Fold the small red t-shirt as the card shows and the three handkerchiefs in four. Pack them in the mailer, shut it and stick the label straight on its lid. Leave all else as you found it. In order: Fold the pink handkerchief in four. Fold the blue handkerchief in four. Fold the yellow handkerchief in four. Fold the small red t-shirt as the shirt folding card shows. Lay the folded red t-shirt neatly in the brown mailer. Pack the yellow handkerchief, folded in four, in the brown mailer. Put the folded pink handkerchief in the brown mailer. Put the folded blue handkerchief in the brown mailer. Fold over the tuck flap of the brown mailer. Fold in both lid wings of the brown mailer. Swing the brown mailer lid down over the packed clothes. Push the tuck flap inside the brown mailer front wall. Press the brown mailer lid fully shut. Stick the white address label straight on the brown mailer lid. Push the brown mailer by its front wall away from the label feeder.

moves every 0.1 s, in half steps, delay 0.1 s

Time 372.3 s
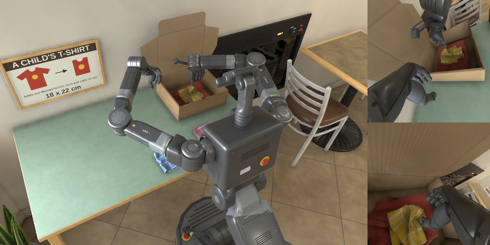C545 R523760592500600500525500597047t515516624i522577625m504578625r487578622l472580610e596708561 L470743558503600505451506413033t515477624i521429625m504428625r487428622l472427609e444720463

hold
hold
R507490499500492500500
R510484499500484500500t500501500l500499500 L503496497
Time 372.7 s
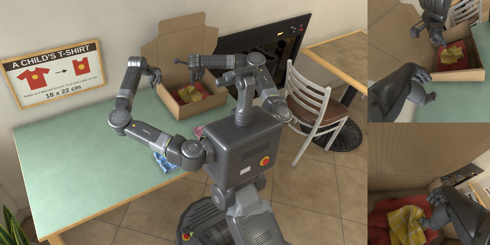C545 R523760592500600500525500597047t515516624i522577625m504578625r487578622l472580610e597708561 L471743558503600505451506413033t515477624i521429625m504428625r487428622l472427609e445720463

R511478501500478500500m500499500 L503496497500498500500
R513478502500478500500m500501500r500499500e528488502 L505496496
R513478502500476500500t500505500i499498500m500499500e530484501 L506496498500498500500
R513478502500474500500t500501500i499499500l500499500e535488501 L507496499500498500500
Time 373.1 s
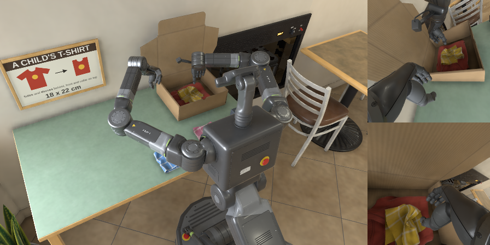C545 R525756593500600500509500600046t515517624i521577625m504578625r487577622l472579610e604705561 L471743558503600505452506412033t515477624i521429625m504428625r487428622l472427609e444720463

R515478502500472500500t500504500i500499500e537496503 L509496498500496500500
R515478502500472500500t500499500m500498500r500499500 L510498496
R517478504498470501500t500503500i500499500m500499500 L510498496501498502500
R517478504498468501500t500499500m500498500r500499500l500499500 L510498496501496502500
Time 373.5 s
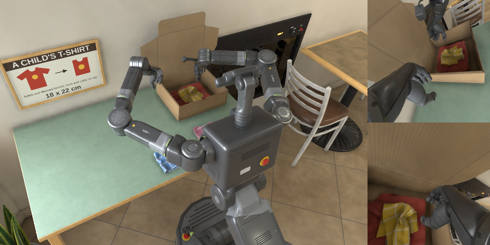C545 R528752594500600500488500599041t515519624i521576625m504576625r487576622l472579610e612704562 L473743557503600505454506411033t515477624i521429625m504428625r487428622l472427609e444720462

R520480504500468500500t500504499i500499500m500499500 L513498497500494500500e500490500
R522482504500468500500t500499500i500499500m500499500r500499500l500499500 L516498497500492500500r500501500
R525484507500468500500t500503500l500499500 L520498499500490500500
R529484509500466500500t500499500m500499500r500498500 L524498500498488501500m500501500
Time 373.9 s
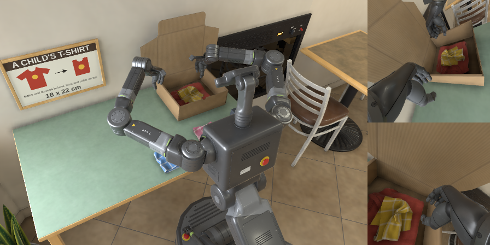C545 R532748595500600500465500594039t515521624i521574625m504575625r487575622l472578609e621705562 L475743557502600505458506409033t515477624i521429625m504428625r487428622l472427609e444718461

R532484509500464500500t500502500l501498500 L530498501498488501500
R533484511500464500500t500506499i500497500m500498500 L535498501500486500500t500501500
R532486509500464500500t500499500i500501500m500501500e542506493 L538500501500486500500t500499500
R529486509500464500500t500503500i500498500m500499500r500498500l500499500 L541500501500486500500i500501500l500501500
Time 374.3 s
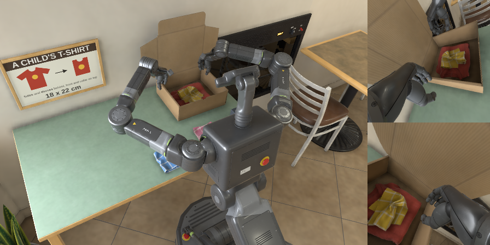C545 R539745598500600500441500581033t515525624i521573625m504573625r487574622l473576609e631707560 L482743558501600505468505405033t515478624i521429625m504429625r487429622l472427609e445716463

R526486509500462500500t500497501 L542502503497486500500t500497500i500502500m500502500
R523490509500462500500t500501500i500499500m500499500l500498500 L545502506497486500500t500499500i500501500m500501500r500501500
R518494506500466500500t500507499i500497500m500498500 L546502507500484500500
R511496504500472500500t500501500i500501500m500501500 L549502508500484500500t500501500
